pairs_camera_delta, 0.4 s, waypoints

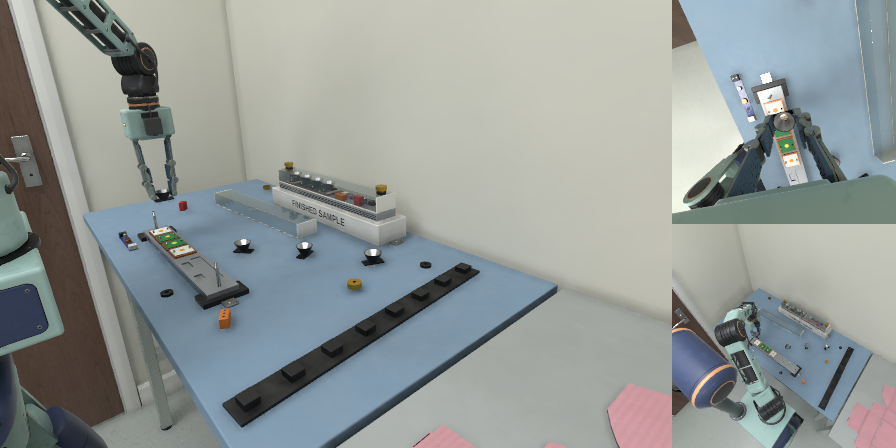R -410 -84 956, 5 93 36, 79 -25 55, 34. Base. Camera 355, -4 -94 -34

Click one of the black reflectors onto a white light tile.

position x=-12 y=+51 z=+0 rotation rx=-0.8 ry=-0.2 rz=+0.1 grip=-9
